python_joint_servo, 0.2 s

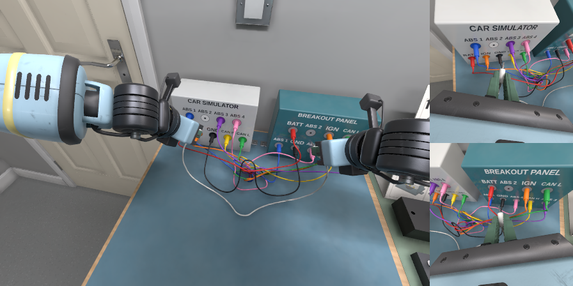R joints 113 64 -91 132 -133 69 69, 517 -248 155, 66 8 -74, 13 -99 0, 11. L joints 133 31 -115 109 -121 44 64, 581 53 155, 56 -36 -75, -54 -84 0, 11. Torso joints 406. Base. Head 0 46. Camera 194 0 513, 70 0 -72, 0 -100 0
right.servo_j([1.968, 1.118, -1.596, 2.301, -2.326, 1.203, 1.201])
right.gripper.move(0.011)
left.servo_j([2.324, 0.534, -2.009, 1.904, -2.111, 0.762, 1.119])
left.gripper.move(0.011)
torso.move(0.406)
base.move(0.000, 0.000, 0.000)
head.move(0.000, 0.800)

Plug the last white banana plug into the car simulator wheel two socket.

right.servo_j([1.919, 0.980, -1.592, 2.216, -2.423, 1.401, 1.459])
right.gripper.move(0.000)
left.servo_j([2.236, 0.431, -1.957, 1.824, -2.233, 0.967, 1.409])
left.gripper.move(0.000)
